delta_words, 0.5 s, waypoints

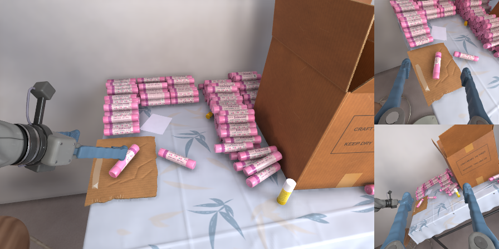R 248 197 -15, -12 7 99, 93 36 9, 124. L -200 359 370, 29 66 69, 93 -1 -38, 124. Camera 491, 2 62 78, 100 -3 0

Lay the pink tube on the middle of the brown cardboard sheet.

R right 0 L left 10 up 24 near 13 tipaway 0
